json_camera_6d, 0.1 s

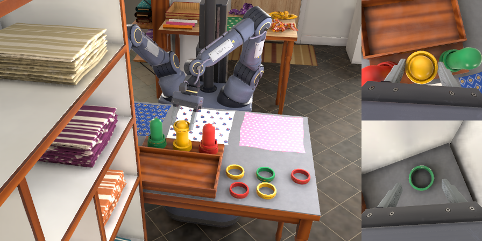R -354 121 1425, -21 97 10, -89 -24 39, 84. L 5 17 1465, -21 97 11, -89 -24 39, 67. Base. Camera 940, -2 -84 -55
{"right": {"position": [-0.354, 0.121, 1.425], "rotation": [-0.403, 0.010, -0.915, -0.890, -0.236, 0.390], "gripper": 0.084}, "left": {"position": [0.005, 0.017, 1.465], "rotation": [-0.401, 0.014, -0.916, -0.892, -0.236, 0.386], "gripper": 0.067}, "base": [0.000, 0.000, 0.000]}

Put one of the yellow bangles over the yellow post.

{"right": {"position": [-0.354, 0.126, 1.425], "rotation": [-0.403, 0.010, -0.915, -0.890, -0.236, 0.389], "gripper": 0.084}, "left": {"position": [0.005, 0.021, 1.468], "rotation": [-0.401, 0.014, -0.916, -0.892, -0.236, 0.387], "gripper": 0.057}, "base": [0.000, 0.000, 0.000]}
